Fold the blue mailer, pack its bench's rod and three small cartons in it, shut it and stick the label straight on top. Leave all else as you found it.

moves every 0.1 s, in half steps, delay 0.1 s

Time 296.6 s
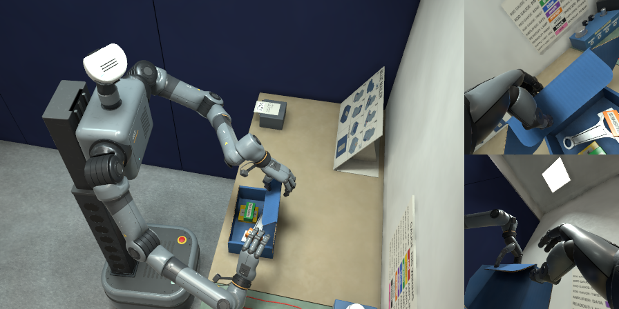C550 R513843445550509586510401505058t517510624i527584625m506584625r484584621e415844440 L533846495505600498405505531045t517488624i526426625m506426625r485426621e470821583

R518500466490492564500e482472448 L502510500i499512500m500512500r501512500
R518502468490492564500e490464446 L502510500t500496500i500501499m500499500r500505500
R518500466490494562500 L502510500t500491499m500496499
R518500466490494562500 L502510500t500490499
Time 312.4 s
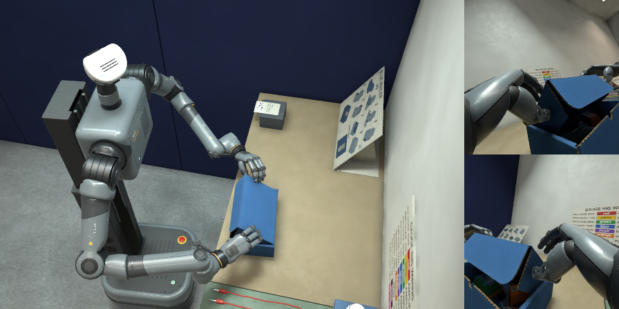C550 R503863461545555570573432507042t517519623i526577624m506577625r485577621e379835423 L511867522527548417448580529030t517475624i526428625m506430625r486436621e426837626

R484528504498500474500t501499501e494540560
R492514504498500488500
Rt501498501 Lt500507500i501494500m500492500r499487500
Ri500496501 L500498500t500501500i500499500m500498500r499493500
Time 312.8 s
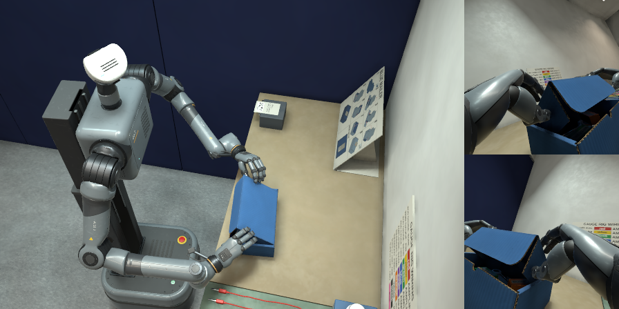C550 R500867462555548569559419509043t517519623i527579624m506577625r485577621e377843435 L512868522527548417448580529029t517476624i526430625m506431625r486436621e427837626

R500502502t501498500 Lt501507500i501494500m500493500r499491500
Ri500496500 Lt501506500r500495500
Ri500496500 Lt501506499
Rt501499500i500496499 Lt501504499
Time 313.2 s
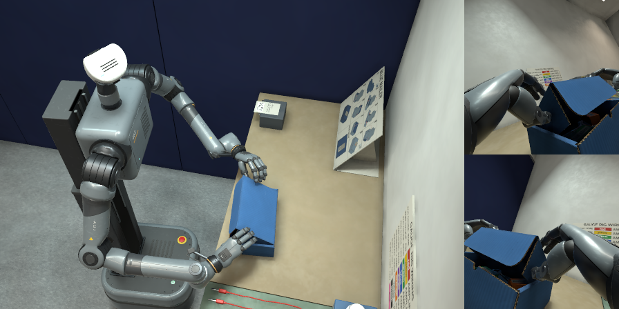C550 R500868462555548569558419509045t517517624i526578625m506577625r485577621e377844435 L512868522527548417448580529041t516482624i526424625m506424625r485426621e427837626

hold
Lt502501500
Lt502500500
Ri500498500r500501500 Lt502499501
R498488492t502494500i500504500m500506500r499506500
